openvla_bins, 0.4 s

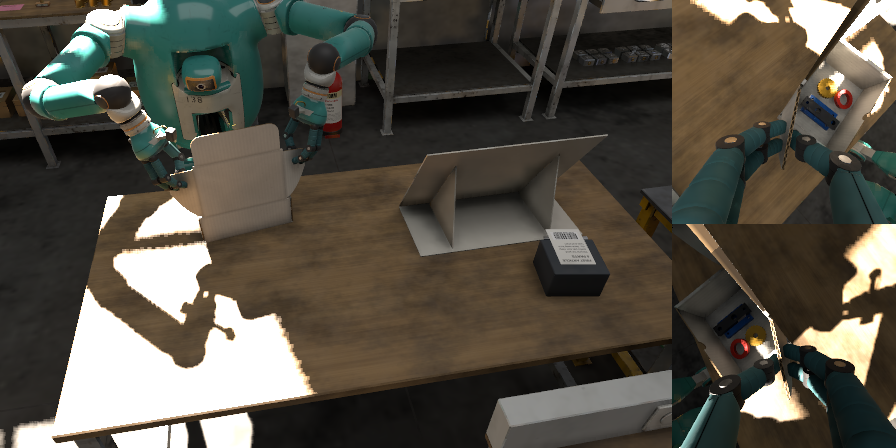R -353 -96 1207, 42 72 56, -28 68 -67, 0, tips 0 -7 145, 12 6 146, -12 9 146. L -93 -161 1280, -28 88 37, -82 -43 38, 0, tips 0 9 145, 12 -4 146, -12 -7 147. Base. Camera 902, 0 -75 -66

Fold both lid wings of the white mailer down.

132 122 136 138 173 161 0 128 128 128 128 128 128 128 128 128 119 125 133 132 80 99 0 128 128 128 128 128 128 128 129 127 128 128 128
